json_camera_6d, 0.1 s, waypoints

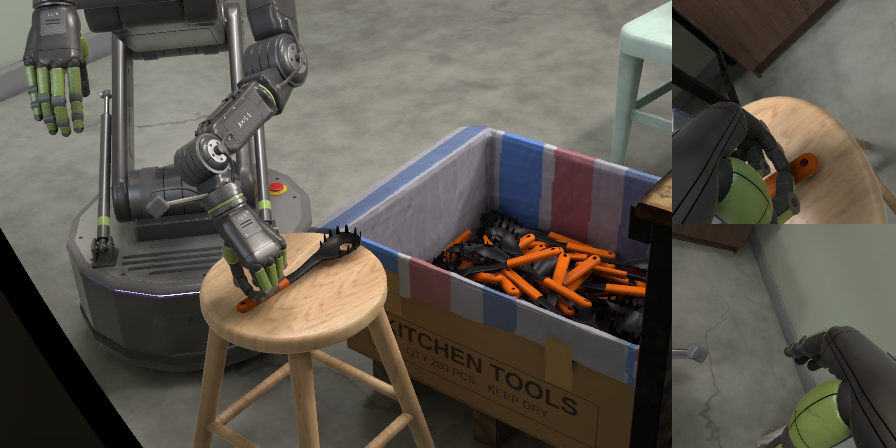R -360 -165 1468, 6 84 53, 8 53 -85, 96, tips 15 -12 123, 21 106 124, 4 106 125, -13 107 122, -28 104 102. L -123 112 1578, 7 85 53, -70 -34 63, 0, tips 17 -38 107, 19 -51 108, 6 -43 74, -10 -40 66, -21 -39 60. Camera 1379, -7 -85 -53
{"right": {"position": [-0.360, -0.165, 1.468], "rotation": [0.995, -0.096, 0.033, 0.078, 0.526, -0.847], "gripper": 0.096, "thumb": [0.015, -0.012, 0.123], "index": [0.021, 0.106, 0.124], "middle": [0.004, 0.106, 0.125], "ring": [-0.013, 0.107, 0.122], "little": [-0.028, 0.104, 0.102]}, "left": {"position": [-0.123, 0.112, 1.578], "rotation": [-0.715, 0.412, -0.565, -0.696, -0.338, 0.634], "gripper": 0.000, "thumb": [0.017, -0.038, 0.107], "index": [0.019, -0.051, 0.108], "middle": [0.006, -0.043, 0.074], "ring": [-0.010, -0.040, 0.066], "little": [-0.021, -0.039, 0.060]}}

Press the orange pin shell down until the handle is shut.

{"right": {"position": [-0.360, -0.164, 1.468], "rotation": [0.995, -0.100, 0.030, 0.078, 0.524, -0.848], "gripper": 0.096, "thumb": [0.015, -0.012, 0.123], "index": [0.021, 0.106, 0.124], "middle": [0.004, 0.106, 0.125], "ring": [-0.013, 0.107, 0.122], "little": [-0.028, 0.104, 0.102]}, "left": {"position": [-0.122, 0.119, 1.582], "rotation": [-0.715, 0.411, -0.566, -0.696, -0.337, 0.634], "gripper": 0.000, "thumb": [0.017, -0.043, 0.107], "index": [0.019, -0.051, 0.108], "middle": [0.006, -0.044, 0.073], "ring": [-0.010, -0.040, 0.066], "little": [-0.022, -0.039, 0.060]}}
